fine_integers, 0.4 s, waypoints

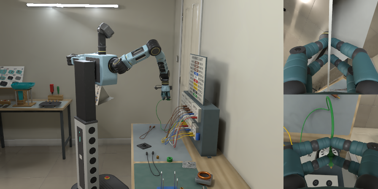R 462 -308 233, 3 -3 -100, 51 86 -1, 0, tips 19 -6 109, 19 7 110, -19 10 108, -19 -9 108. L 247 520 360, -25 0 -97, 97 0 -25, 0, tips 19 4 129, 19 -8 129, -19 -9 130, -19 3 129. Base. Camera -917 -1800 713, 59 78 -21, 80 -60 1
46156,-30775,23280,8280,29887,-382,0,1857,-566,10940,1857,678,10953,-1857,978,10840,-1857,-944,10849,24729,52006,35956,-20924,-20827,2704,0,1862,406,12902,1857,-849,12907,-1857,-936,12965,-1857,276,12945,0,0,0

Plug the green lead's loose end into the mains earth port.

51918,-34357,22324,9152,29576,-220,0,1857,114,10449,1857,-414,10154,-1857,190,10241,-1857,-55,10252,24731,51868,36078,-20897,-20810,2696,0,1835,-1397,11797,1857,2543,10209,-1857,2861,9864,-1757,-3027,10247,7,-8,0
